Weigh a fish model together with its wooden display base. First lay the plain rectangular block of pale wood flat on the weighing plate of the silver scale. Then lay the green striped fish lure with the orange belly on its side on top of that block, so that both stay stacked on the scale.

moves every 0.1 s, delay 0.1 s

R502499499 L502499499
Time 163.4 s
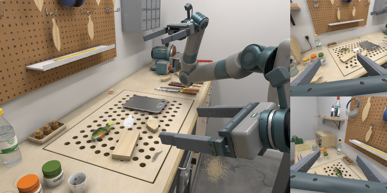C523 R509533479418524448448504585128e567594547 L523562355435534567570494571128e612600273

R502497499 L502497499
R502491499e500493500 L502492500e500493501
R502483500e500485500 L501484500e500485501
R502475500e500477500 L501476500e500477501
R502469500e499470502 L502469499e498472500
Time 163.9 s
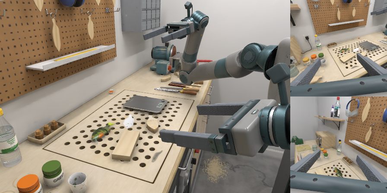C523 R509529479418524448448504585128e567590547 L523558355435534567570494571128e612596273

R502466499e499466503 L502467499e497470500
R501467499e499467503 L502467499e497470500
R501472499e500473500 L501472500e499473500
R502473499e500474500 L501472500e500474500
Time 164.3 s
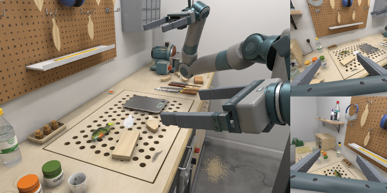C523 R509520479418524448448504585128e566581548 L523549355435534567570493571128e612588273

R502473499e500475499 L501473500e500475500
R502472499e500474500 L502472499e500474500
R502473499e500475499 L502473499e501475500
R502472500e500473500 L502472499e500474500
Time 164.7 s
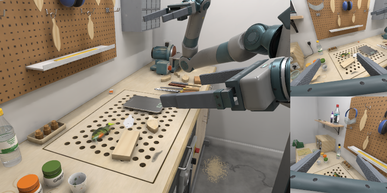C523 R509510479418524448448504585128e566569548 L523538355435534567570493571128e612576273

R502473500e500475500 L502473499e500475500
R502477500e501479498 L502478499e502478501
R502485499e501488496 L502485500e503485501
hold
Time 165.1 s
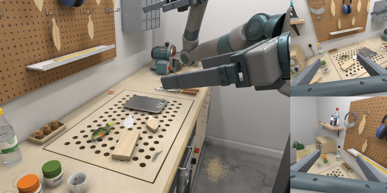C523 R509502479418524448448504585128e566563548 L523531355435534567570493571128e612570273

hold
L501499499
hold
hold
hold
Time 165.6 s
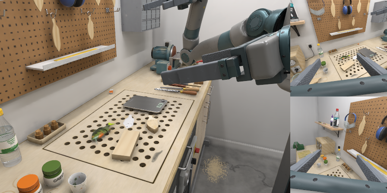C523 R509501479418524448448504585128e567562547 L523529355435534567570493571128e612568273

R500508496502498498470
R497520492503496496500
R493538486506492493500
R490551482508489491500
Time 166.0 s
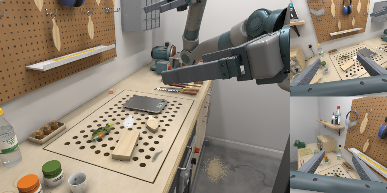C523 R508507477421529446444503583098e568565546 L523529355435534567570494571128e612568273

R489560479510487489500
R488563478510487489500
R488564478510487491500
R488564478509487492500
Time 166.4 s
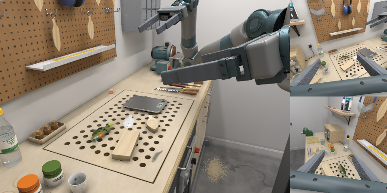C523 R504525470433543439434502575098e570571543 L523529355435534567570493571128e612568273

R489564478509487493500
R489563478508487493500
R488563478508487494500
R488562479508487495500
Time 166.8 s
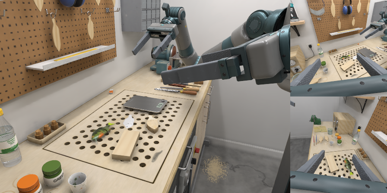C523 R498551462449556434421501562098e574579539 L523529355435534567570494571128e612568273

R488562478507487496500
R488561478506487497500
R488561478506487497500
R488561478505487498500
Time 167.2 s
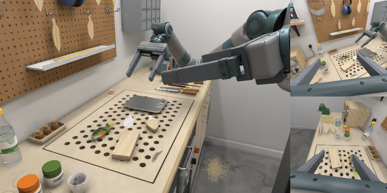C523 R494570455461562432413501550098e574583537 L523529355435534567570494571128e612568273

R487561477505488499500
R487560477504488499500e492517477
R487559476503488500500
R488558475502488500500
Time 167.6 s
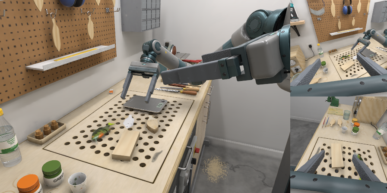C523 R489592447473567430407500536098e573587531 L523529355435534567570494571128e612568273

R489556475502488500500
R491551476501489500500
R493539480501491500500
R496527484501494500500
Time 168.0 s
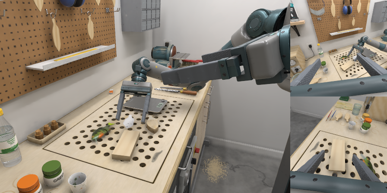C523 R485611439484568428402500522098e569592523 L523529355435534567570493571128e612568273

R498513491e495506487
Re498505492
hold
hold
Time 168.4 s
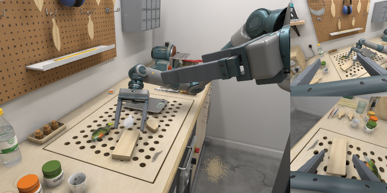C523 R484617436487568428402500518098e568595518 L523529355435534567570493571128e612568273

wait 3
R502498500
hold
R502498500
hold
hold
R500503494
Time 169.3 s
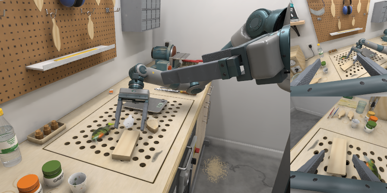C523 R485616436487568428402500518098e568595518 L523529355435534567570493571128e612568273

R499508489
R498516481
R497522478
R497523479
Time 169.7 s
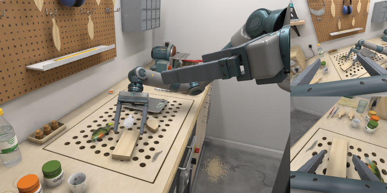C523 R484621431487568428402500518098e567597514 L523529355435534567570493571128e612568273

R498521483
R499515488
R500510492
R500504496
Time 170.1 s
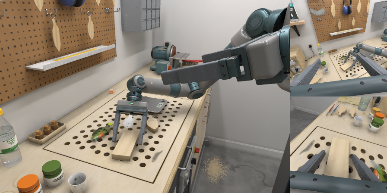C523 R483627426487568428402500518098e567599511 L523529355435534567570493571128e612568273

hold
R501500500
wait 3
R501499500500500500460
R501499500500500500460
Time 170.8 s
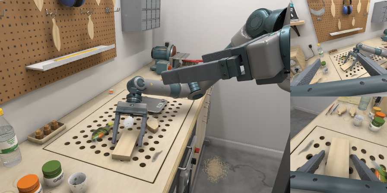C523 R483628425487568428402500518098e567600510 L523529355435534567570493571128e612568273

R501499500500500500460
R502499500500500501460
R501497500500500501490
R502489502500500500490
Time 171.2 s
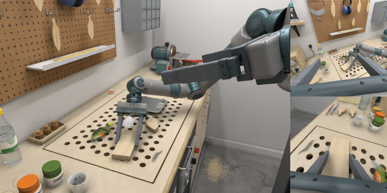C523 R483628425486568428402500518070e567600510 L523529355435534567570493571128e612568273

R502479505499500500490
R503466516499502500500e498491512
R505458527499505500500e503489521
R507462542500510500500e515489530
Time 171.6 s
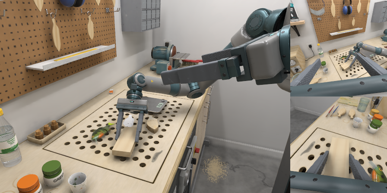C523 R483623427486568428402500519070e566598512 L523529355435534567570493571128e612568273

R508472553500515500500e527491535
R509484561500518500500e538494536
R509491565500520500500e543497533
R509496566500520500500
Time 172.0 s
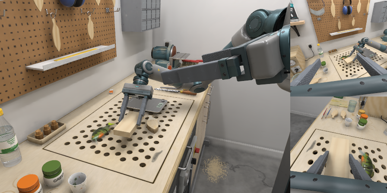C523 R485612447473568432407500537070e579595527 L523529355435534568570493571128e612568273

R508497566500521500500
R508498566500521500500
R509498566500521500500e544500514
R510499566500521500500e542502510
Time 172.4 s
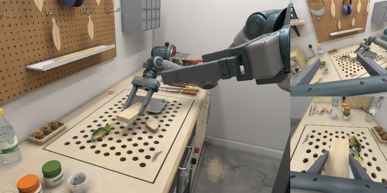C523 R488611470457568441419500559070e595594535 L523529355435534568570493571128e612568273

R510499567500521500500e540503506
R509501567501521500500e537503504
R509502567500521500500
R510504567501521500500
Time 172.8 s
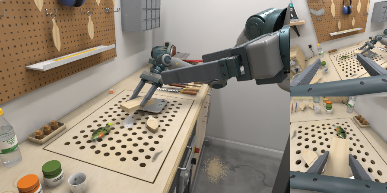C523 R491611493444568453436500577070e609595537 L523529355435534568570493571128e612568273

R510506567500520500500
R510509563500519500500
R509512557500518500500
R508513544501515500500
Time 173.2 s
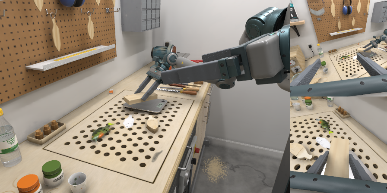C523 R494614516435568467455500589070e619596537 L523529355435534567570493571128e612568273

R505511530501511500500
R503507516
hold
hold
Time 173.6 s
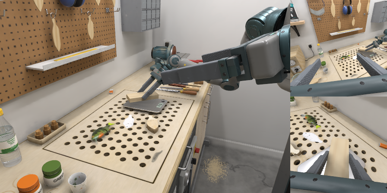C523 R495618526431568475466500594070e622597535 L523529355435534567570493571128e612568273

hold
R502498499
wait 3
R502498499
hold
hold
R501503499
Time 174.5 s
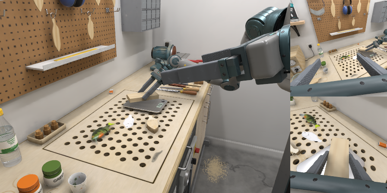C523 R495618526431568476466500594070e623597535 L523529355435534567570493571128e612568273

R501509499
R501513499
R501513499
R501510499
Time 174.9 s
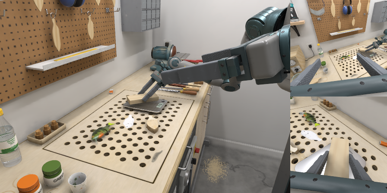C523 R495621526431568475466500594070e623598534 L523529355435534567570493571128e612568273

R501507500
hold
R501500500500500500529
hold
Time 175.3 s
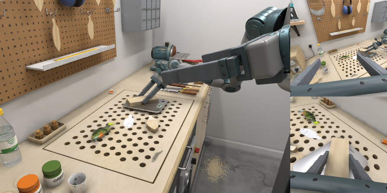C523 R495624526431568475466500594074e623599533 L523529355435534567570493571128e612568273

hold
hold
hold
hold
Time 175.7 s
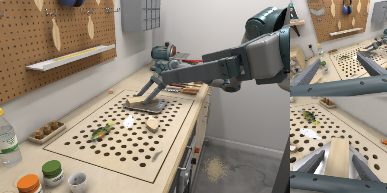C523 R495624526431568475466500594099e623599533 L523529355435534567570493571128e612568273

R498490498
R494480495e488498503
R486466486500498501500
R479460476500495500500
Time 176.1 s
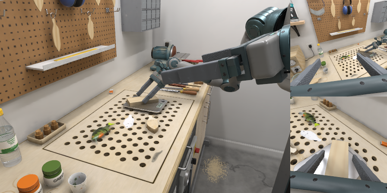C523 R494620525431568475466500594099e622598534 L523529355435534567570494571128e612568273

R473464462500489500500
R471474451500484500500
R470487443500480501500
R469493440500478501500
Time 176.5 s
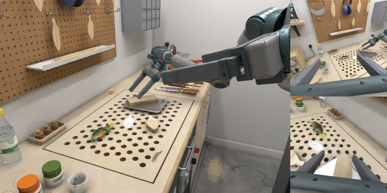C523 R483609509436568465451500587099e605593538 L523529355435534567570493571128e612568273

R468498440499477501500e446491496
R468499440499478501500e443491491
R467501441499478501500e441492485
R466501442500478501500e440491481
